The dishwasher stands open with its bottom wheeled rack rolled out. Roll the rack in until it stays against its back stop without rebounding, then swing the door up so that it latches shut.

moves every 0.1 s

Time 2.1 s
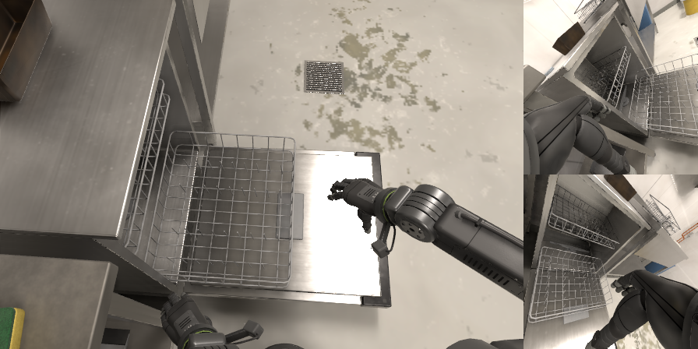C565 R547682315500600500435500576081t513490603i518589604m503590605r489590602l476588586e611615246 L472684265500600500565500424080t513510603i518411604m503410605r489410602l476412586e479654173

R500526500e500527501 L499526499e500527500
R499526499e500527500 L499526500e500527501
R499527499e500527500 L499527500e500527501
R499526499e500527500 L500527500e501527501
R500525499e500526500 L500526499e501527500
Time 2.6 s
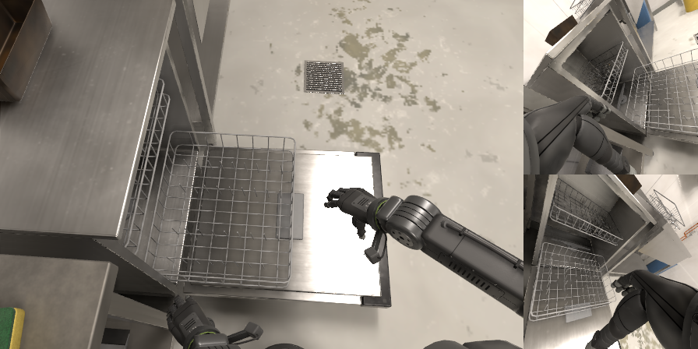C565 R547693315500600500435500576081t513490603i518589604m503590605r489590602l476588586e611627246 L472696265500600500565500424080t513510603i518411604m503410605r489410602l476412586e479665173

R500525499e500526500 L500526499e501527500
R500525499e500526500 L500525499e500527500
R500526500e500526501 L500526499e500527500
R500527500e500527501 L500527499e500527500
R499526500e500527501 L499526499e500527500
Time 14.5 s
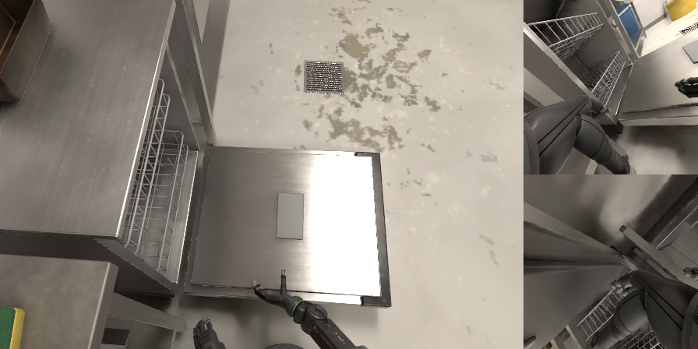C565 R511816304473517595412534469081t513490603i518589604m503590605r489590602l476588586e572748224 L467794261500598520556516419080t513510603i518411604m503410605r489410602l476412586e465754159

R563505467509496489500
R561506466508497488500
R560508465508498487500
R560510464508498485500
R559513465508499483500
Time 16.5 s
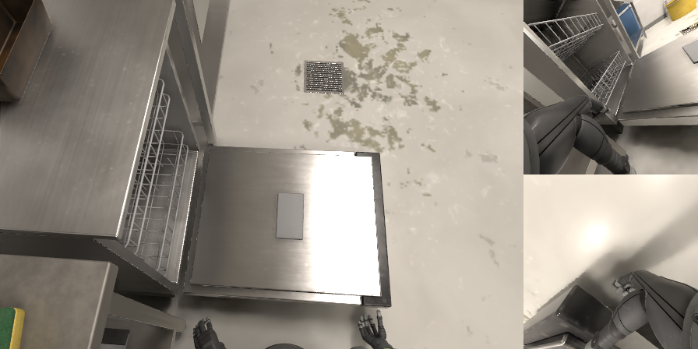C565 R597840278495507600490599492081t513490603i518589604m503590605r489590602l476588586e570747218 L467794261500598520556516419080t513510603i518411604m503410605r489410602l476412586e465754159

hold
R501500501
hold
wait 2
R500500511502500498500
R500499521503501497500
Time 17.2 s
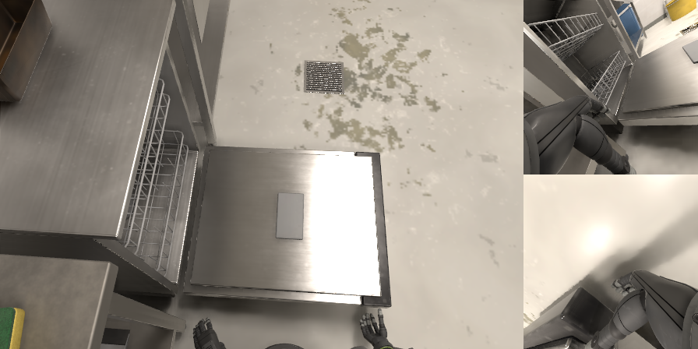C565 R598841279497507600493599492081t513490603i518589604m503590605r489590602l476588586e570748219 L467794261500598520556516419080t513510603i518411604m503410605r489410602l476412586e465754159

R501495530505500496500
R501490531507500495500
R502482525509498496500
R503474516511496497500
R503462505513494498500
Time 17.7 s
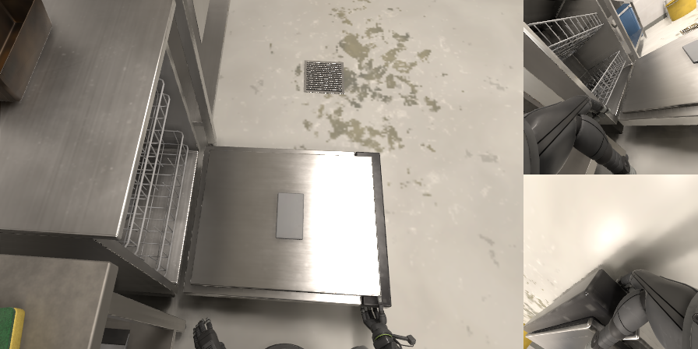C565 R599836290496498600498600502081t513490603i518592603m503590606r489590602l476588586e569749222 L467794261500598520556516419080t513510603i518411604m503410605r489410602l476412586e465754159

R504450500517491499500
R503439498519488500500i501494503
R502432498520485500500e517480465
R499429497519484500500i502493503e524474465
R496427496519483500500i501494502l501498501e526471468
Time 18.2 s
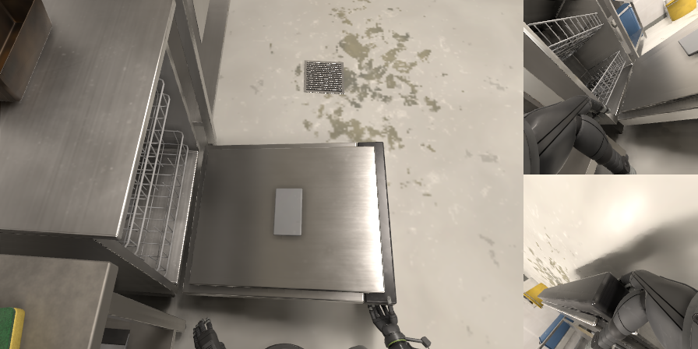C565 R599812289480475595496597525081t513489603i518590604m503591605r489592601l476590585e574742208 L467794261500598520556516419080t513510603i518411604m503410605r489410602l476412586e465754159

R493427496517482500500e526470471
R491426497516481501500m500497500r501497501l501497502e525470475
R488427499515481502500r501495502l500498501e523470479
R486427501514480503500m501494501r501494503e522472484
R482428505513479503500i500495502m501493501r501492503l500497502e522473489
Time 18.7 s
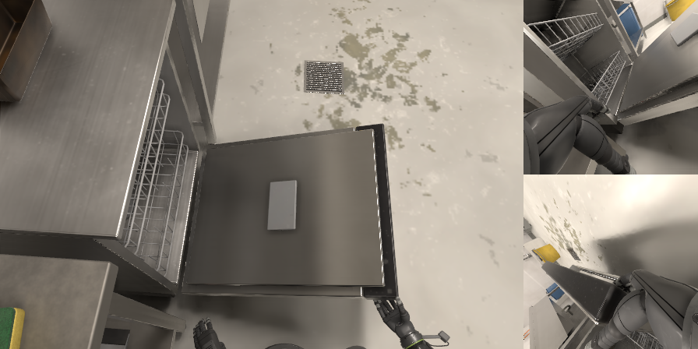C565 R595782288458456579487589543081t513489603i518589604m503594604r490595601l477588586e584730197 L467794261500598520556516419080t513510603i518411604m503410605r489410602l476412586e465754159

R479428509512479504500m500492501r500491503l500499501
R474430513511479505500m500492501
R471431515510478506500m500492502r500490503
R467432517509477506500m501492502r501489503l500501499 L500500500
R464434518508477506500i500499500m500492502l500502499
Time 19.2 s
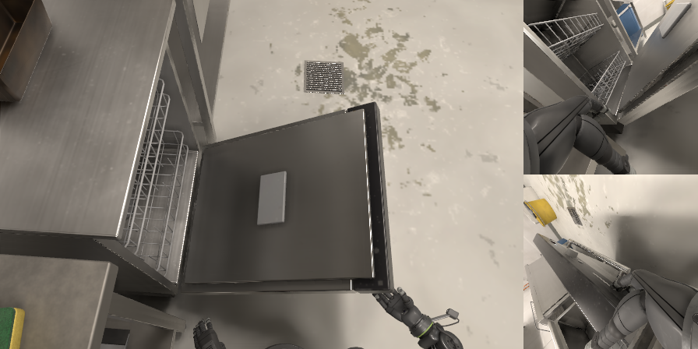C565 R585755292440444557468583547081t513490603i518586605m504591604r489592602l477586587e593720196 L467794261500598520556517419080t513510603i518411604m503410605r489410602l476412586e465754159

R461436519507477506500m500492502r501490502e526484519
R459437520507477505500i500502499e526486523
R455439520505476504500i500505498e520495526
R453440520504476504500i500506498e511508529
R451442519502476502500i500506498m500494502e505518532
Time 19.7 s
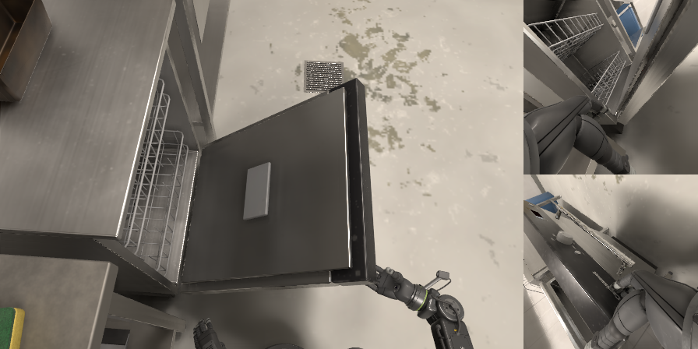C565 R568730299427439531450578538081t513489603i518584606m503588605r490586603l477588586e603715204 L468794261500598520556517419080t513510603i518411604m503410605r489410602l476412586e466754159

R449444519501476501500r500497501e506519539
R447446518500477499500r500499501e507517546
R445447518500478497500m501496502r500505499e512507554
R443449517499479496500m502497502r500506499e512503560
R441451517498481495500r500506498e511499566
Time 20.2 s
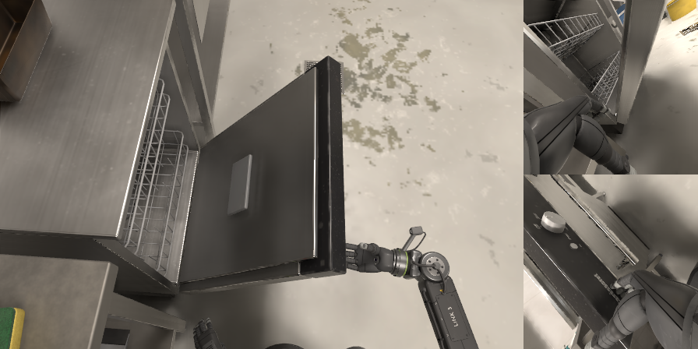C565 R548709306419442505444580520081t513489603i518587605m501587606r490587603l477588586e607719223 L468794261500598520556517419080t513510603i518411604m503410605r489410602l476412586e466754159

R439454516497482494500m503498501
R437455515497484492500
R436458513497485491500m504499501
R435460512497487491500
R434462512497489490500m505500501
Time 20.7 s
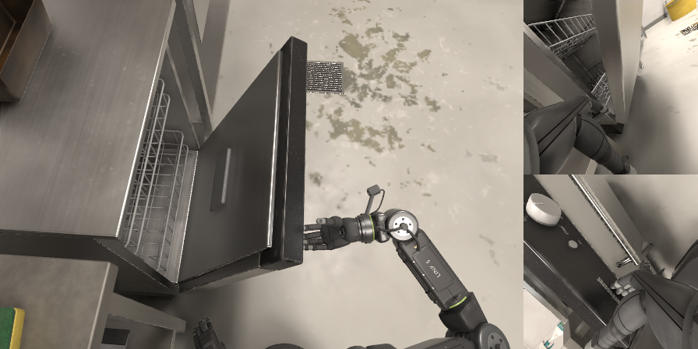C565 R523692312413452487452588502081t513489603i518587605m502587606r490590602l477588586e612710255 L468794261500598520556517419080t513510603i518411604m503410605r489410602l476412586e466754159

R432464511498491489500
R431467510498493489500i500503499m505500500
R430469509498494489500i501503499m504500500
R430472508498496489500m504501500
R429474507499498489500
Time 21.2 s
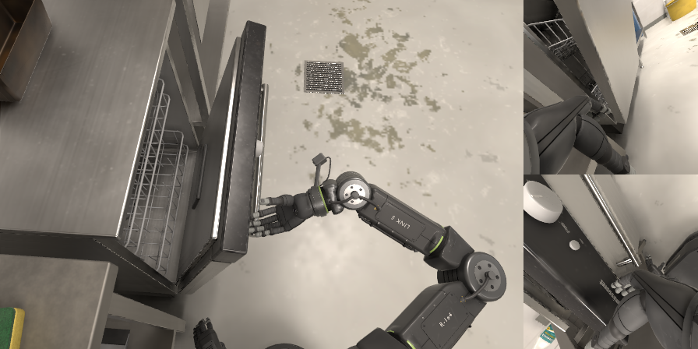C565 R495679316408467477468594493081t513489603i517590604m504588606r490590602l477588586e604687285 L468794261500598520556517419080t513510603i518411604m503410605r489410602l476412586e466754159

R428477506500500489500
R427479506501501490500m503501500e447436540
R428482505502502492500
R430485504502502494500
R439488503502503496500i501499500
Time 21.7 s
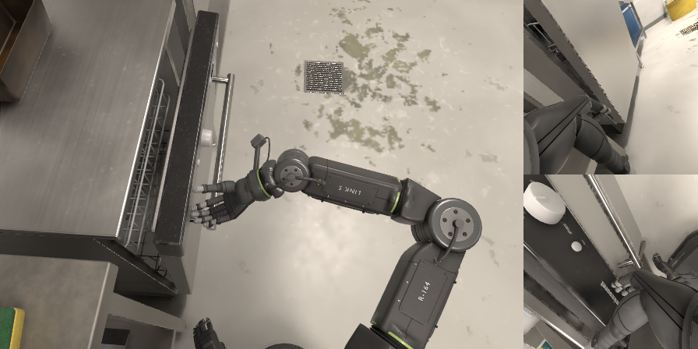C565 R466671319405481476482598494081t513489603i517591604m505590605r490590602l477588586e582661302 L467794261500598520556516419080t513510603i518411604m503410605r489410602l476412586e466754159

R449492502502503498500m502500500
R460494500502503499500m501500500
R468495500503502500500
R476495499i501498501
R484496500502501500500i500499501m498500500
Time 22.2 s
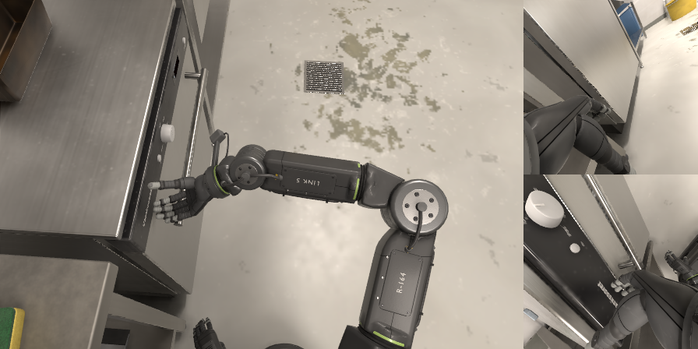C565 R449669320404484478484599497081t513490603i518590604m506590605r490590602l477588586e566651306 L467794261500598520556516419080t513510603i518411604m503410605r489410602l476412586e466754159

R499497502501500499500
R514497504500500498500m498500500
R531497507499500497500
R543497509
R552497511499499498500
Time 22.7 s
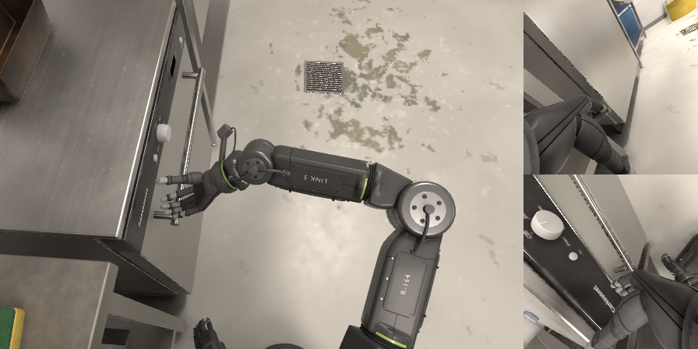C565 R456668323403486479487599497081t513490603i518589604m504590605r490590602l477588586e571652305 L468794262500598520556516419080t513510603i518411604m503410605r489410602l476412586e466754159

R555498512
R549498511500499499500
R540499508500499499500
R525500504
hold
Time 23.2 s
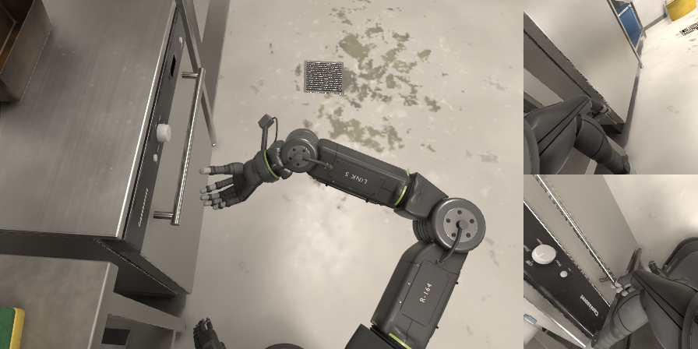C565 R475668327403487478488599496081t513490603i518589604m504590605r490590602l477588586e585660300 L467794261500598520556516419080t513510603i518411604m503410605r489410602l476412586e466754159

hold
hold
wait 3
R500498498
hold
hold
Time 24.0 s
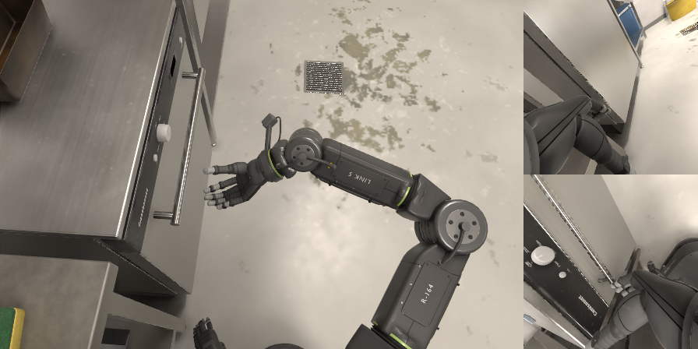C565 R476668327403488477488599496081t513490603i518589604m504590605r490590602l477588586e585660300 L467794261500598520556516419080t513510603i518411604m503410605r489410602l476412586e466754159

R500498499
hold
hold
hold
hold
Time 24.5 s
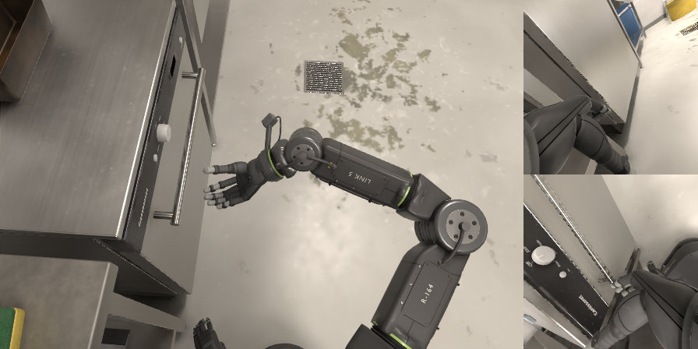C565 R476668327403488477488599496081t513490603i518589604m504590605r490590602l477588586e585660300 L467794261500598520556516419080t513510603i518411604m503410605r489410602l476412586e466754159

hold
hold
hold
hold
hold
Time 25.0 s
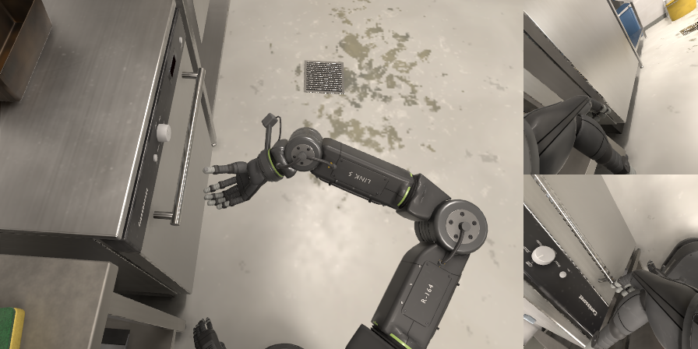C565 R476668327403488477488599496081t513490603i518589604m504590605r490590602l477588586e585660300 L467794261500598520556516419080t513510603i518411604m503410605r489410602l476412586e466754159

done
